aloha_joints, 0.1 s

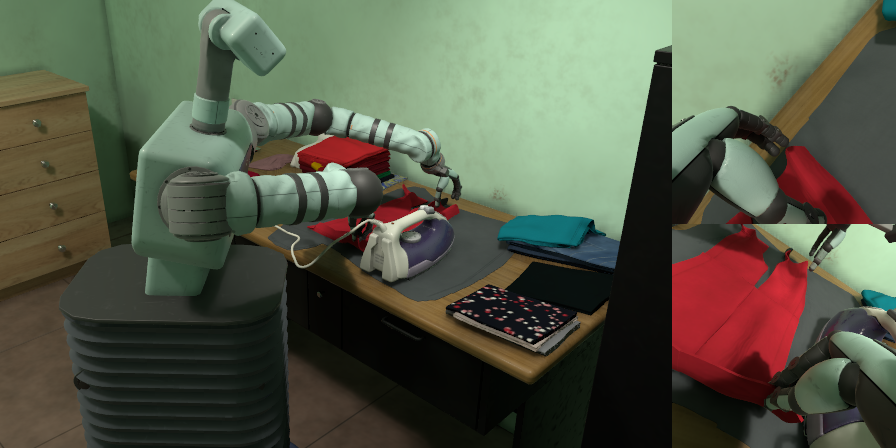R joints 103 -7 -91 77 -147 69 -103, 352 285 53, -16 14 -98, 86 50 -7, 0, tips 12 36 105, 19 44 106, 4 40 105. L joints 55 74 -51 78 68 -72 91, 603 506 57, 0 0 -100, -74 -68 0, 64, tips 13 -1 105, 18 -78 105, 3 -78 105. Torso joints 183. Camera 331 -1213 788, -2 91 -42, 100 2 -1
[0.960, 1.290, -0.896, 1.365, 1.192, -1.264, 1.586, 0.80, 0.013, -0.001, 0.105, 0.018, -0.078, 0.105, 0.003, -0.078, 0.105, 1.794, -0.128, -1.586, 1.349, -2.567, 1.197, -1.802, 0.00, 0.012, 0.036, 0.105, 0.019, 0.044, 0.106, 0.004, 0.040, 0.105, 0.183]

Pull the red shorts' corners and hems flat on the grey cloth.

[0.952, 1.270, -0.901, 1.344, 1.179, -1.256, 1.592, 0.80, 0.013, -0.001, 0.104, 0.018, -0.078, 0.105, 0.003, -0.078, 0.105, 1.794, -0.129, -1.586, 1.349, -2.567, 1.198, -1.801, 0.00, 0.020, 0.080, 0.074, 0.014, 0.012, 0.086, 0.004, 0.028, 0.096, 0.183]
